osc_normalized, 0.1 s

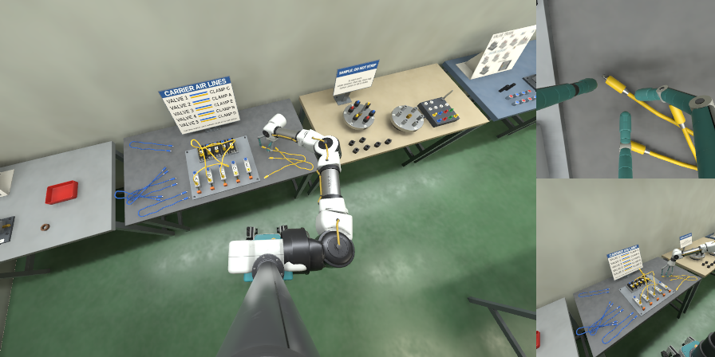R 696 -22 34, 7 20 -98, -30 -93 -21, 45, tips 0 -47 200, 17 10 200, -17 9 200. Base. Head -2 69. Camera 34 -8 1143, 36 -1 -93, -4 -100 0

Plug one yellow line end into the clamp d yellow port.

[-0.036, -0.002, 0.010, -0.055, 0.015, 0.000, 0.49, 0.000, 0.000, 0.000, 0.000, 0.000, 0.000, 0.000, 0.000, 0.000, 0.000, 0.000, 0.000, 0.000, 0.000]
